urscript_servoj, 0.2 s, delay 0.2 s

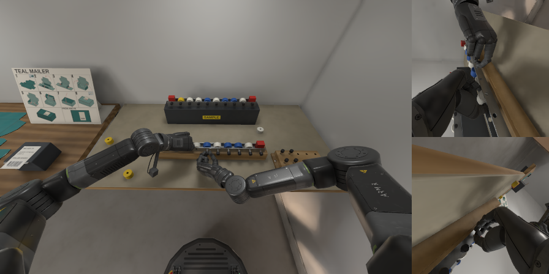R joints 70 31 -114 114 -30 -53 -1, 473 -7 62, 100 3 -6, -5 91 -40, 6, tips 15 35 124, 23 56 125, 6 56 125, -10 43 56, -22 42 51. L joints 49 43 -61 108 53 -43 -46, 513 90 74, 65 0 -76, 0 100 0, 17, tips 14 -23 124, 15 -67 125, 7 -45 62, -10 -43 56, -22 -42 51. Torso joints 295. Base. Head 0 45. Camera 91 1 586, 68 0 -73, 0 -100 0
servoj([1.2209, 0.5478, -1.9958, 1.9841, -0.5169, -0.9301, -0.0231]) # right
rq_move(239) # right
set_thumb([0.015, 0.035, 0.124]) # right
set_index([0.023, 0.056, 0.125]) # right
set_middle([0.006, 0.056, 0.125]) # right
set_ring([-0.010, 0.043, 0.056]) # right
set_little([-0.022, 0.042, 0.051]) # right
servoj([0.8618, 0.7503, -1.0696, 1.8842, 0.9250, -0.7554, -0.7950]) # left
rq_move(209) # left
set_thumb([0.014, -0.023, 0.124]) # left
set_index([0.015, -0.067, 0.125]) # left
set_middle([0.007, -0.045, 0.062]) # left
set_ring([-0.010, -0.043, 0.056]) # left
set_little([-0.022, -0.042, 0.051]) # left
set_torso([0.295])
set_base([0.000, 0.000, 0.0000])
set_head([-0.0013, 0.7833])

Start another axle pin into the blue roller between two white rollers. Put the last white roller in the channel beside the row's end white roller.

servoj([1.2192, 0.5489, -1.9956, 1.9866, -0.5179, -0.9346, -0.0252]) # right
rq_move(255) # right
set_thumb([0.015, 0.042, 0.121]) # right
set_index([0.023, 0.052, 0.123]) # right
set_middle([0.006, 0.052, 0.123]) # right
set_little([-0.021, 0.042, 0.051]) # right
servoj([0.8605, 0.7461, -1.0718, 1.8783, 0.9222, -0.7530, -0.7967]) # left
rq_move(247) # left
set_thumb([0.015, -0.032, 0.122]) # left
set_index([0.016, -0.058, 0.123]) # left
set_middle([0.007, -0.044, 0.063]) # left
set_little([-0.021, -0.041, 0.051]) # left
set_base([0.000, 0.000, -0.0002])
